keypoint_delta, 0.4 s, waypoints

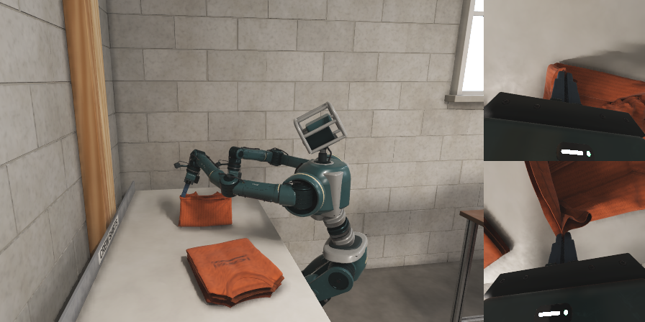R -63 566 1672, -17 98 -13, -8 12 99, 3. L -292 567 1647, -36 92 -13, -10 9 99, 3. Base. Camera 1527, 0 23 97, 100 0 0

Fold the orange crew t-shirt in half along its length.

R500500501499501503500500494 L500500501500500495499501504 B543438500
